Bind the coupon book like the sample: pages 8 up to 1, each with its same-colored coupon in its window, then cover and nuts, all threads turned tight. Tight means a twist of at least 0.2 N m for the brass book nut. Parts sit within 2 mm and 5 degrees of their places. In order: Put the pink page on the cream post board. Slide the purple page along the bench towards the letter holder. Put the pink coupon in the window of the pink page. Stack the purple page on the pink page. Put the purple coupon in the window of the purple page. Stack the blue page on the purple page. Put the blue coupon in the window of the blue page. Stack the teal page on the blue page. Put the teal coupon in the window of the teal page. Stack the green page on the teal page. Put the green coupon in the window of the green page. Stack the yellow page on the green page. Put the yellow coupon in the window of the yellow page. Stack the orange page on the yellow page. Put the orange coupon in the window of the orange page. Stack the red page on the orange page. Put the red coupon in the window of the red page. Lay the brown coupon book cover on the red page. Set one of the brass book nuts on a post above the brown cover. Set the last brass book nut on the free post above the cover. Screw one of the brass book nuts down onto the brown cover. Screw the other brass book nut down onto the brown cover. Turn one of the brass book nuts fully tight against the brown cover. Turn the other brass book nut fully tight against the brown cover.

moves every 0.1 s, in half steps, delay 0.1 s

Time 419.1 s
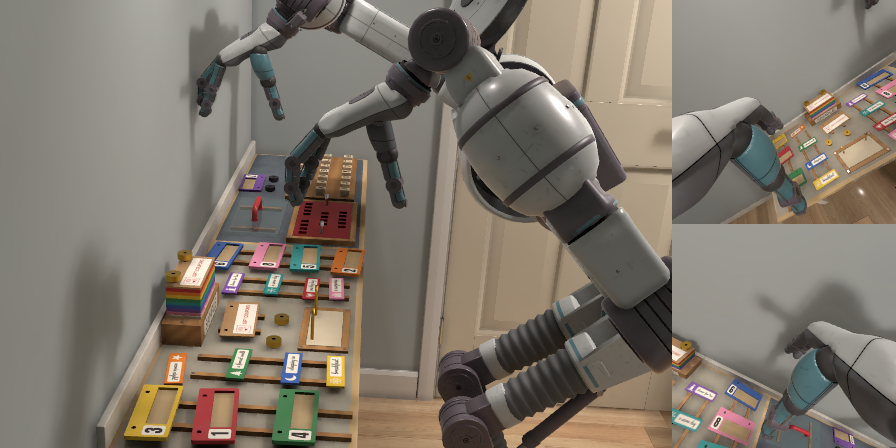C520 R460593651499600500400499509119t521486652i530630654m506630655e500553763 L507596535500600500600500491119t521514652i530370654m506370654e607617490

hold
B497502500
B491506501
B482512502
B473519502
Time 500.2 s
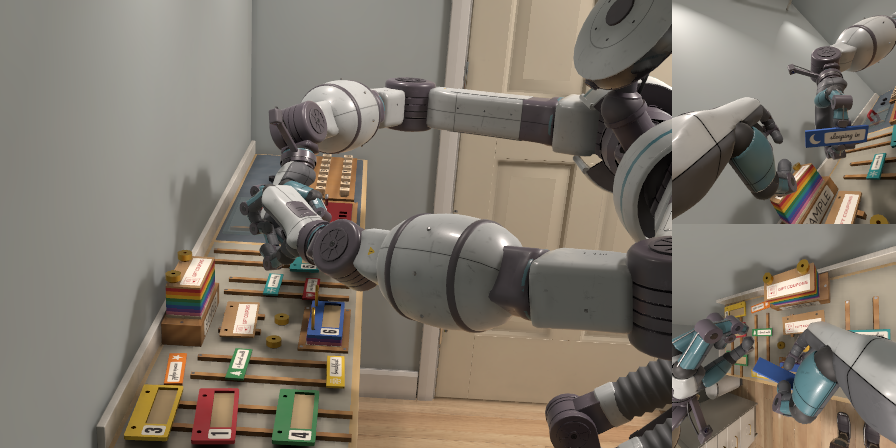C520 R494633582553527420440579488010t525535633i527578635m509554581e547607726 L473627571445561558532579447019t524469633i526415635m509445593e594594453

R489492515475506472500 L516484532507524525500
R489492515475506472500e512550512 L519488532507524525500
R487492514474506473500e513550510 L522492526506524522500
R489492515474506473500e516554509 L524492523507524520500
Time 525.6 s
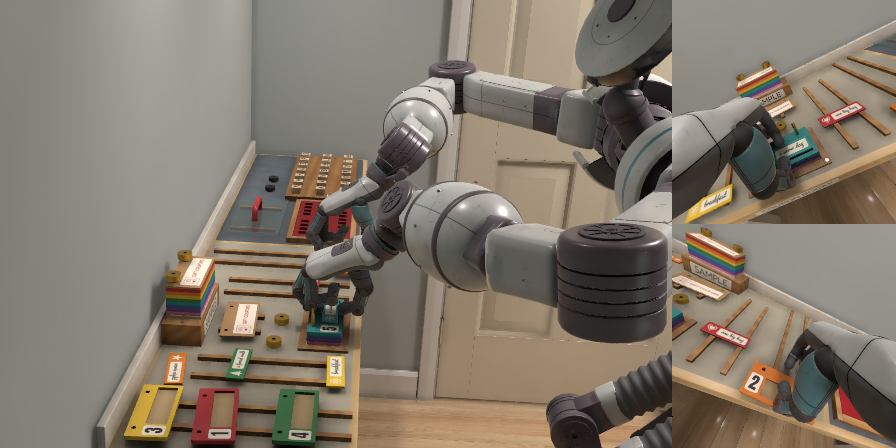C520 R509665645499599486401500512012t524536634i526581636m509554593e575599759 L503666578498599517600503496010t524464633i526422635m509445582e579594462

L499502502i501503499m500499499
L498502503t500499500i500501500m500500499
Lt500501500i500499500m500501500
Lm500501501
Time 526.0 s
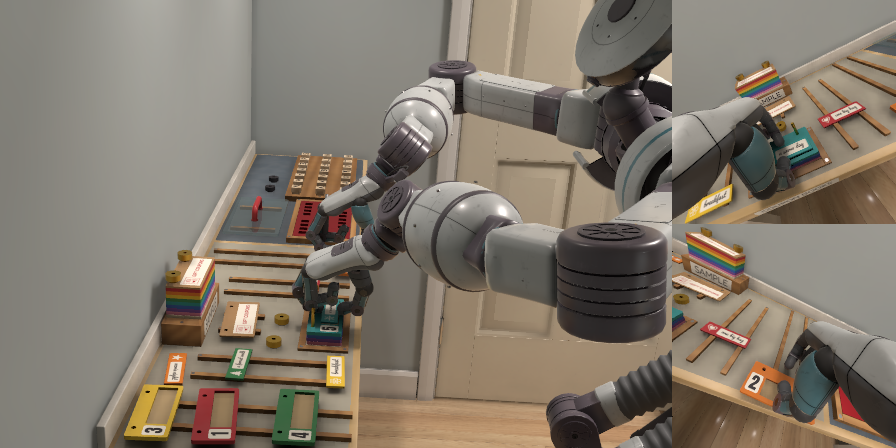C520 R509665645499599486401500512012t524536634i526581636m509554593e575599759 L503666578498599517600503496011t524464633i526422636m509445581e578594462

L500500500t501502500i500499500
L500482500i500498500
L499462497498500499500t500504501i499496500
L497450485497502498500i499495499m500500504
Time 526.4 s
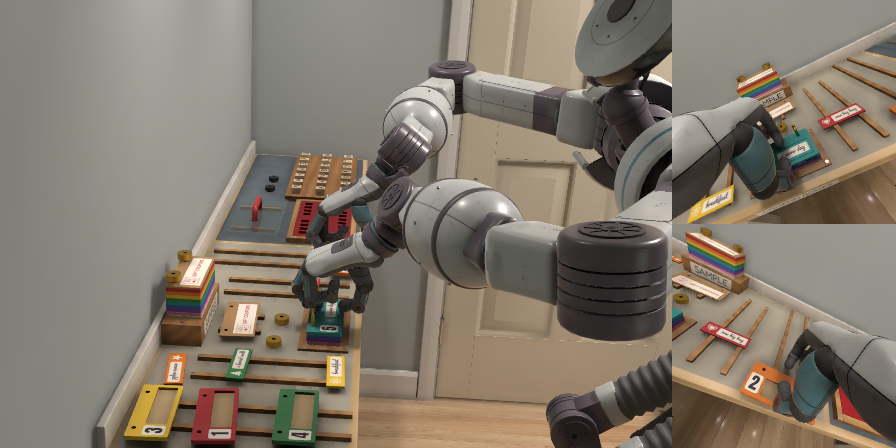C520 R509665645499599486401500512012t524536634i526581636m509554593e575599759 L503662578498599516600502496014t525467633i526420636m509446582e579592462

L496450467497502498500t499501500m500500507
L493468448498500496500i500498500m500500508e539496476
L491488437498500496500m500500507e548506470
L492496447e540504475
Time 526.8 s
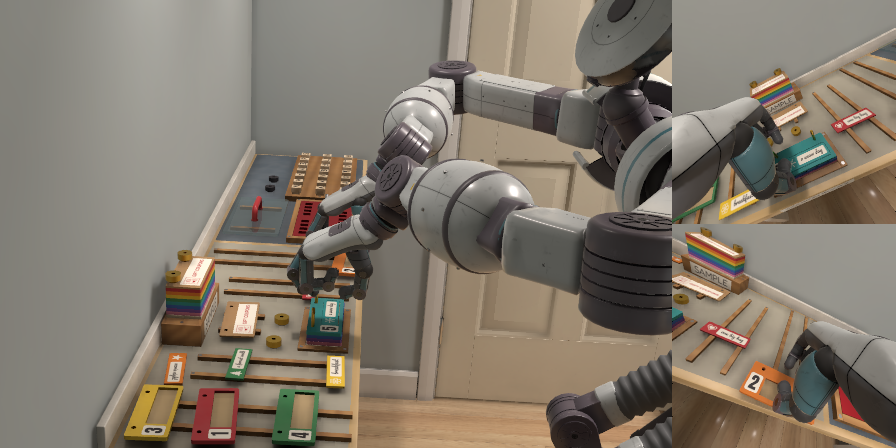C520 R509665645499599486401500512012t524536634i526581636m509554593e576599759 L502655569500599514600500495017t524468633i525416635m509446589e584589459

L495496465e527502486
L498500483e514506492
hold
hold
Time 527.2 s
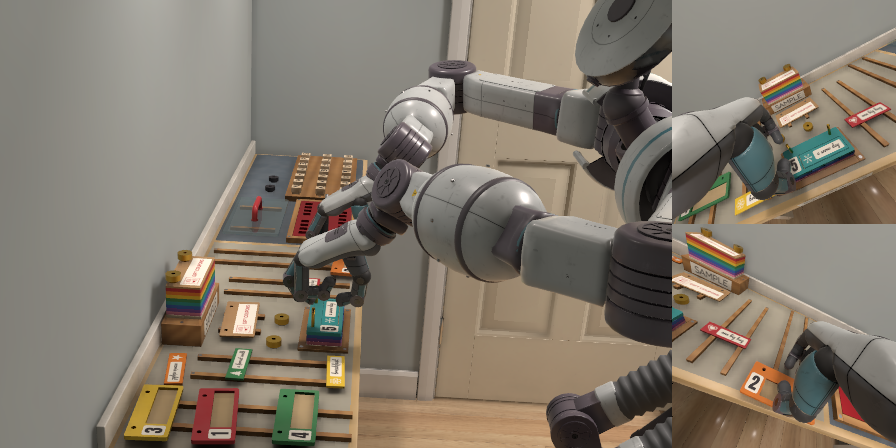C520 R509664645499599486401500512012t524536634i526581636m509554593e576599759 L501654563501599514600500495017t524468633i526416635m509446592e590590455

hold
hold
L496502484t500497500i500503500m500500501
L490504462t500498500i500502499m500499500
L484510433t500499500i500501500m500500501
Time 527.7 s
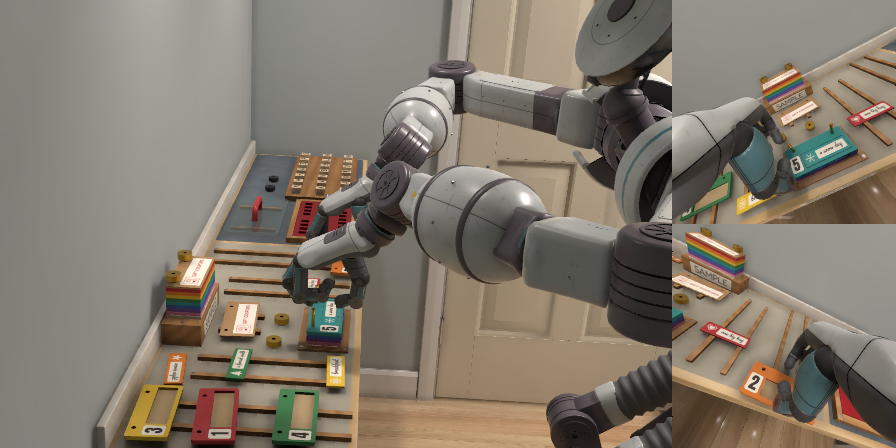C520 R509665645499599486401500512012t524536634i526581636m509554593e576599759 L501655560501599514600500495015t524467633i526417635m509446593e591591455

L479518414i500501500
L477524401t500499499i500503499m500500498
L476524398t500498500i500501500m500499500e557522478
L474524397t500499500i500502500m500500499
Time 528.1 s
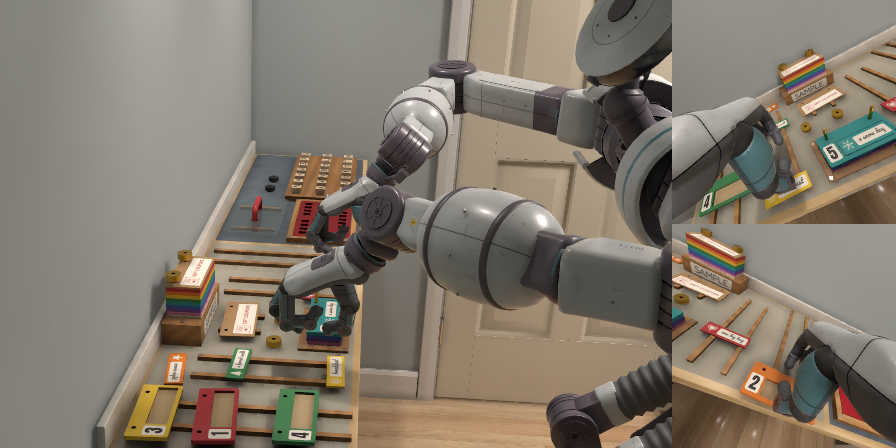C520 R509665645499599486401500512012t524536634i526581636m509554593e576599759 L496659541501599514600500495013t524466633i526419635m509446592e602593450

L474526397500498500500i500499501m500500501
L476524398
L476524403
L480520419
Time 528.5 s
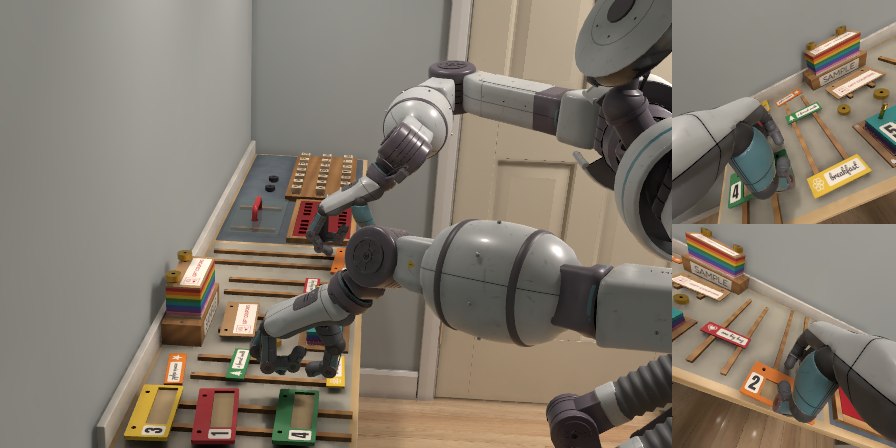C520 R509664645499599486401500512012t524536634i526581636m509554593e576599759 L490665516501599514600500496013t524465633i526419635m509446592e613596446

L485516438
L490510457
L493506473
L497502489
